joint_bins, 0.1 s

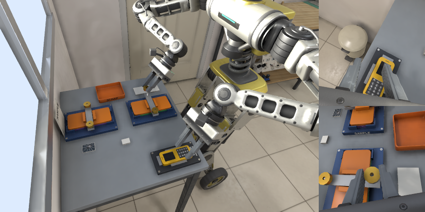R joints 71 32 -105 131 -164 88 99, 396 -61 87, 70 11 -70, 14 -99 -1, 26. L joints 90 75 -109 135 -139 69 83, 412 290 125, 56 10 -82, 19 -98 1, 38. Torso joints 419. Base. Camera 643 547 650, -32 -62 -72, -91 41 6

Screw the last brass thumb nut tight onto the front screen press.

131 127 124 128 128 127 132 0 128 128 128 128 128 128 128 88 127 128 128 128
